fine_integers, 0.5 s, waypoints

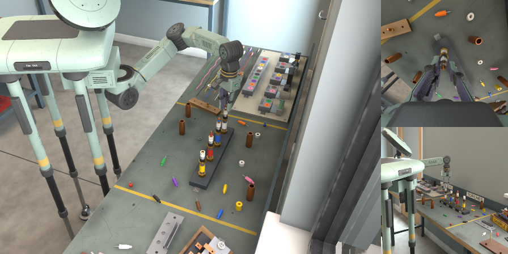R 662 -112 1022, 0 0 -100, 57 -82 0, 18. Base. Camera 444 -1230 1854, 5 76 -64, 100 -6 0
66220,-11209,102223,-29930,-9454,0,1797,0,0,0

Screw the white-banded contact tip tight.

66219,-11033,102235,-20723,-23581,22,1800,2,-1,0
